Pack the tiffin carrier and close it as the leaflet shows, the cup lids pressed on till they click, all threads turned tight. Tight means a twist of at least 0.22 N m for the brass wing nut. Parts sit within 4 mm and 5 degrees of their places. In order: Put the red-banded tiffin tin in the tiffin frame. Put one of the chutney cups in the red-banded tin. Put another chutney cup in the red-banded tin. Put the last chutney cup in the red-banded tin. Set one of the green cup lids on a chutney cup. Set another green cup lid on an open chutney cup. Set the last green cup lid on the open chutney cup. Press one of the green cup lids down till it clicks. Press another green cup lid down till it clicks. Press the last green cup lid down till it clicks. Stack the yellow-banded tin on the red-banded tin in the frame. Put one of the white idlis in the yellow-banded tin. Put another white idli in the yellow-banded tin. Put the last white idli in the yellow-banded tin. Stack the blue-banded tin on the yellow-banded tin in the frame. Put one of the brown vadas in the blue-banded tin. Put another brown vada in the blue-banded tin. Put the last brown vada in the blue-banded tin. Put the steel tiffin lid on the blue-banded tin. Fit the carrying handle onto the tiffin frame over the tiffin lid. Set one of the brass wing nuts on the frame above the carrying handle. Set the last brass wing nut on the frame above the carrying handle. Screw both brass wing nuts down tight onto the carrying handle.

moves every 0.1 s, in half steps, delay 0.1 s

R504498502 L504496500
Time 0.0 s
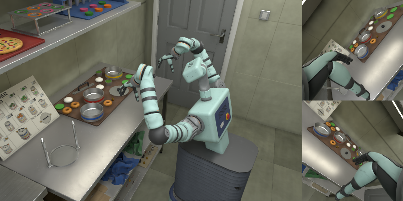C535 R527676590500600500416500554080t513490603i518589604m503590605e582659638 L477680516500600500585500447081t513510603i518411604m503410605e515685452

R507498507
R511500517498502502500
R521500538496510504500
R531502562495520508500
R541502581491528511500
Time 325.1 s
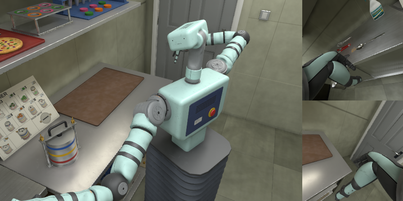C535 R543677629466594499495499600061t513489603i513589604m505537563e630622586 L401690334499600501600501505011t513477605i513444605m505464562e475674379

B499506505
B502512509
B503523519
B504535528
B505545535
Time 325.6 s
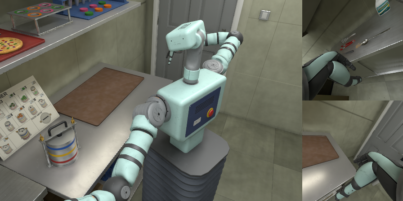C535 R531679627465594496490501600061t513489603i513589604m505537563e619622584 L405687324499600499599501510011t513477605i513444605m505464562e475674369

B506553541
B506559546
B506562549
B505562550
B505560548
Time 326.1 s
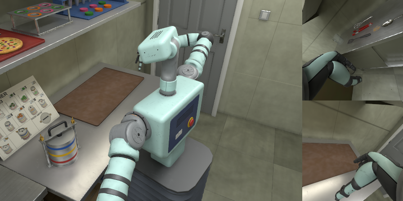C535 R479678598467594491473500596061t513489603i513589604m505537563e578622575 L407690279500600500596500527011t513477605i513444605m505464562e471674339

B505556545
B505550540
B505542533
B504532525
B502520516
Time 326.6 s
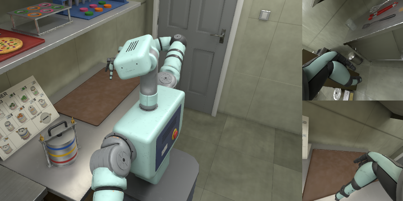C535 R440678568469594486459500591061t513489603i513589604m505537563e540622560 L418690241500600501591500542011t513477605i513444605m505464562e473674310

B501509507
hold
hold
hold
hold
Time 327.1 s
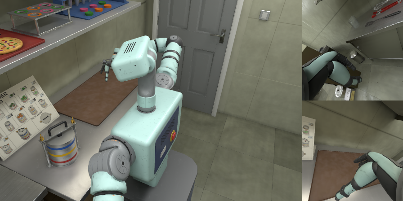C535 R437678566469594485457500590061t513489603i513589604m505537563e533622556 L421688238499600500590501543011t513477605i513444605m505464562e474674304

hold
L498502496
hold
hold
hold
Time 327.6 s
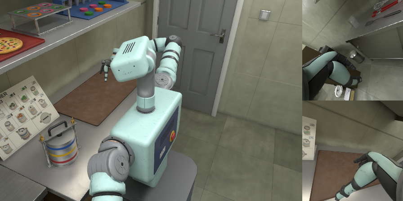C535 R436678564469594485457500590061t513489603i513589604m505537563e533622556 L420690237499600500590500543011t513477605i513444605m505464562e473674304

R500498500500498500500t500505501i500496501 L497492514
R497496492500496500500t500510501i499490501 L488494525
R495494490500496500500t500512501i500489501 L477500544500502500500
R495496490500496498500t500513500i500487500 L471504565502504500500
R495498486500494498500t500512500i500488500 L463506583
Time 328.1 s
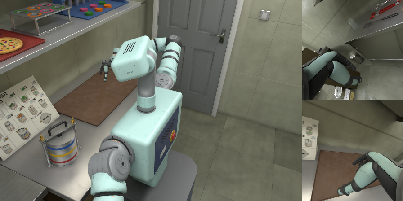C535 R435677563470594485455500589045t513500605i513579605m505537563e532622556 L417689245499600500590501543011t513477605i513444605m505464562e475677306

R493498483502490498500t500512500i500487500 L457510594502504500500
R488500479502486498500t500514500i500487500 L458510598504506500500e508536519
R488502473502486498500t500512500i500488500 L458510600504506502500e503532518
R487504469502484498500t500509500i500495500 L456510598504508500500e503524514
R485504469502482498500t500504500i500495500 L456510598504508500500e499518510
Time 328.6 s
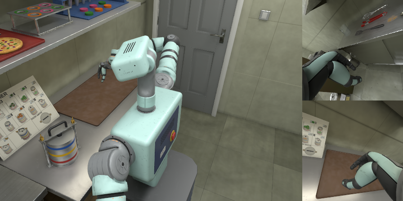C535 R433678556474595483445500583018t513518605i513560605m505537563e530621557 L405693270499600501592500539011t513477605i513444605m505464562e478688311

R483504467502480498500t500503500i500497500 L458510600506508500500e497516510
R483506463502478498500t500502499i500496499 L460508600506510500500e493512507
R483508463504476498500t501515496i502484496m500500498 L462506599504512500500e488508505
R483510463504476498500t500503499i500497499m500500499 L462508599504510500500e484506503
R483508463504476498500t501511497i501490497m500500498 L462506601506510500500e478502500
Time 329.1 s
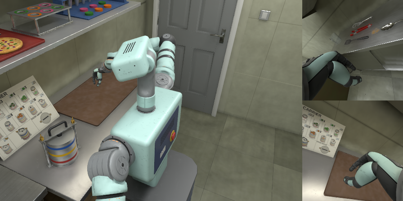C535 R428681546480596481429499570004t513527603i514550604m505537562e524621557 L394696298501600503595498531011t513477605i513444605m505464562e476692313

R483510463504474498500t499494502i498508502m500500501 L464504601506510500500e472500498
R483508465504474498500 L466502601504510500500e468498499
R485508467506476498500 L468502603504510500500e462494499
R485508467506476498500i500503501 L470502603506508500500e458490497
R485508467504474498500 L470500603504508500500e450490498
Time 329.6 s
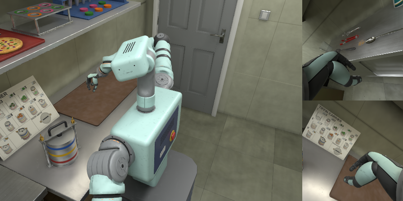C535 R423684536487598482414498551010t513523604i513556605m505537562e517620558 L384698326502600507597497522011t513477605i513444605m505464562e468691313

R485508467504474500500 L472498603504508500500e444490501
R485508467504476500500 L474498604e440488503
R485508469506476498500 L476498604504504502500e434484507
R487508469506474498500 L478496604e431482510
R487508467506474500500 L482496606e423478514
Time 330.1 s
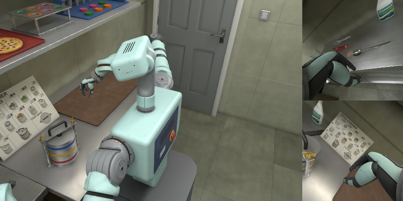C535 R419687527494599485404498528011t512523605i513556605m505537563e509620558 L376699355502600509598496517011t513477605i513444605m505464562e452687313

R487506467506476500500 L484496606502500502500e420478523
R487506469504476500500 L486494605504500504500e418480531
R487506467504476500500 L490492605e415482541
R487508467506476500500 L492494605502498502500e414488555
R485508467506474500500 L495492607502498502500e415494567
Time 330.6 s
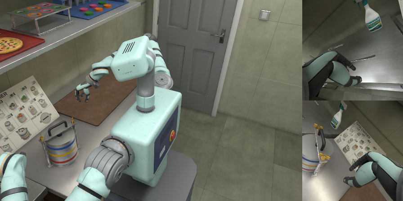C535 R415690518498599490400498505011t512523605i513556605m505537563e500620556 L372698384501599510598498518011t513477605i513444605m505464562e429681321

R485508465504474500500 L499492608502498502500e420500577
R487510463504476500500 L503492608502498502500e427502584
R487508463506476500500 L505490606502500502500e437500589
R487510465506476500500 L507490606502500502500e445500593
R489510467504478502500 L511490607502500502500e445482591
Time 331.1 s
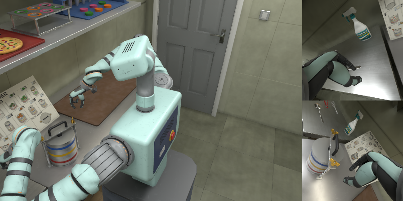C535 R410693508501600495402500480011t512523605i513556605m505537563e490620553 L371697415499599511598499519011t513477605i513444605m505464562e408680343

R492512471502482502500 L512492605504502502500e451468586
R492514473502484502500 L514492605e457460586
R492514473502484502500 L516492605
R494512474502486500500 L516494603502502502500e478476596
R496510478502490500500 L518496601e485476593
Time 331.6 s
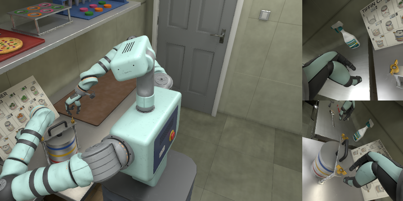C535 R407698500501600498407500464011t512523605i513556605m505537563e482622551 L374696445498599512598500519011t513477605i513444605m505464562e395672368

R499508486502492502500 L519504589
R499506490 L518512573
R501506492502496502500 L515518543
R501506492 L511520513
R501502492500498500500 L506512500
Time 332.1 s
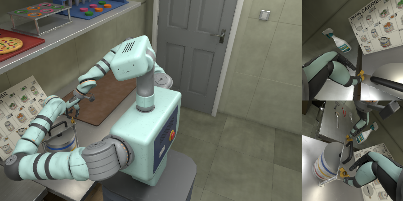C535 R406701497500600500409500458011t512523605i513556605m505537563e478624549 L378700464497599512598501518011t513477605i513444605m505464562e394669389

hold
hold
hold
hold
hold
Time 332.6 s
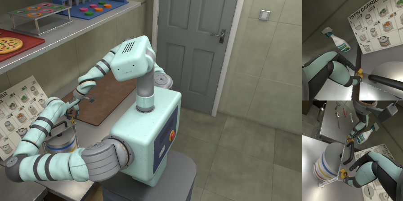C535 R406701497500600500410500457011t512523605i513556605m505537563e478624549 L378701464497599513598500518011t513477605i513444605m505464562e394671389

L502496496
hold
L504498496
hold
L502496498
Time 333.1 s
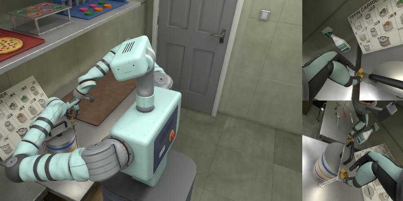C535 R406701497500600500410500457011t512523605i513556605m505537563e478624549 L378701463497599513598500518011t513477605i513444605m505464562e394671389

hold
R502506498 L500504498502500500500
R502522498 L498520498
R502524498502524498500 L498522498498526498500
R502512498502568498500 L500510500492570499500
R502500498502600502500 L502500498488600503500
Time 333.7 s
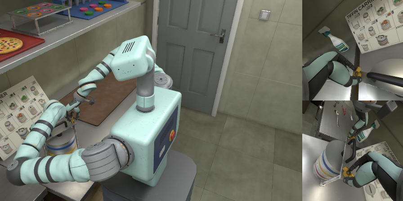C535 R406705497501600500407501464011t512523605i513556606m505537563e476627549 L377705464499599513600500510011t513477605i513444605m505464562e395674387

R500496496502612502500 L502496498485610507500
R500494496500614502500 L502496498485612509500
R502496498502614502500 L502496500487614513500
R502498500502598500500 L502496500493598513500i500501500
R504498500502568500500 L504496500497568510500
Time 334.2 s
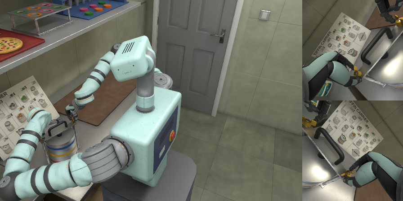C535 R405705496500600499421500562011t512523605i513556606m505537563e462628538 L377705463498600498560500420011t513477605i513443605m505464562e395674373

R506496500502546500500 L504496502499546508500
R506496502502538500500t501500500 L504496502498538506500i500501500
R504496502502538500500 L504496500498538504500
R504498500500538498500i499500500 L504498500498538504500t498499499
R502498500500552498500 L504498500498552506500
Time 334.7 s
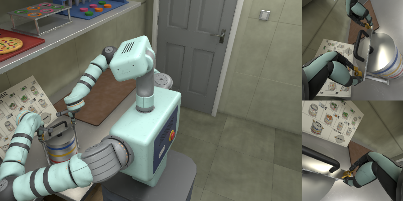C535 R405705497500600500461500592011t512522605i513556606m505537563e454628529 L377705463490599499515501401012t514478605i513443606m505464562e395674370

R502496502500582500500i499500499 L504498498501582510500
R504496500500604500500e471532460 L502496498503606508500i500502500e499504534
R502498500500610500500 L500496498502614506500t498499500
R502498502502612500500t501501500 L502498500500614502500
R504498500502612500500 L502496502496614500500i500502499
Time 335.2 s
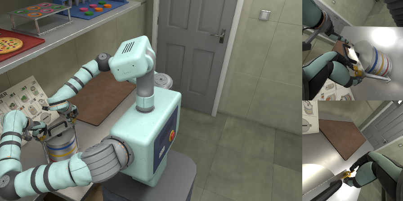C535 R405705496500600500540500592012t512522605i513557605m505537563e448634519 L377705463487599511438500421011t513477604i512444606m505464562e395673376

R504498502500610500500t501504499i500498500 L502496502494614498500t498500500
R502498502500610502500t502508498i501494499m500500498e503554510 L502496504488614499500t498500500
R502494502500568502500t502512497i502490498m500500497 L502492504490572503500
R504490504500476500500t502510498 L504488500500480504500t498500500i501500500
R506486500500408500500t502507499i500495499m500500497 L507486493506412504500i500499500
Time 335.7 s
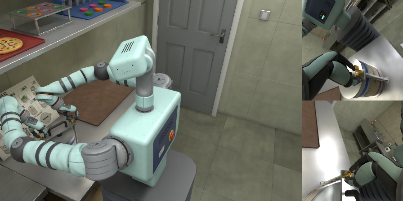C535 R405705497500600500598500520007t511526604i513553604m505537561e446645518 L377705464501599512400501505010t513477604i513445605m505464562e395662404

R505480494500388500500t502505499i499500500m500500497 L505484490508388503500
R506480496500386500500t501495501i499508502m500500502 L505484492506384504500t501500500
R504484502500386500500t500492501i499508502m500500502e518460521 L506484500502384500500
R502488506500386500500 L505486508500384496500e505508435
R503494508500388500500m500500502 L503494510498386494500t501500500e505498457
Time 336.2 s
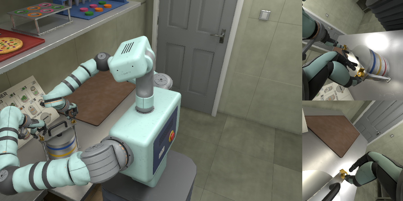C535 R406701496500600500536500593006t513526604i513554605m505537560e449631520 L377701462487599510441500420011t512478604i513444605m505464562e393670376

R502496504500388500500 L500496506499388490500e500488476
R502498500498388500500 L502498502503388486500
R502498498498390500500 L502496500507386483500
R504496500498390500500 L500496500509388485500
R504498502498388500500 L502498500511388485500
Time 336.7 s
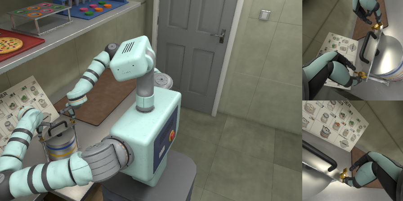C535 R405701496501600501434500575011t513522604i513556605m505537562e460625534 L377701463495600498544500410011t513478604i513444605m505464562e393667370

R502498502498388500500 L502496500515386489500e498500546
R502498502498390500500 L502498500515388493500
R502498502496392500500 L502498498516390497500
R500504502496412500500 L504504496512408499500
R496516502496456502500 L502518498504452500500
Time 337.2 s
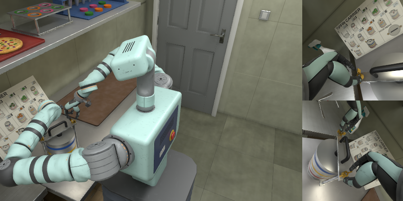C535 R406701496501600501403501476011t513522604i513556605m505537562e477627549 L377701463501599512600500496011t513478604i513444605m505464562e392665383

R498524498498504500500 L502526498498504500500
R500516498500558498500 L502516496492558501500
R500502496502596500500 L502502496488594501500
R500494496502612502500 L502496498484608505500
R500494498500614502500 L502496500485612509500
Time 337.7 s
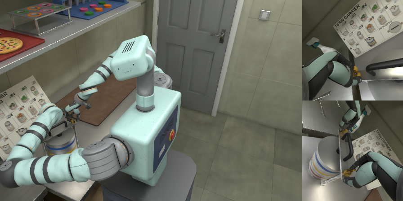C535 R406706497501600500400501496012t513522604i513557605m505537562e474631548 L377705463502600508597500477011t513478604i513443605m505464562e393668380

R502496502500614502500 L504496502487614511500i500501500
R502498504502614500500i499499500 L504496504489614515500
R502498502502614500500 L504496502493612517500
R504496500502604500500 L506496500497604514500t499499500
R506496500502574498500t501501500 L504496500501576510500
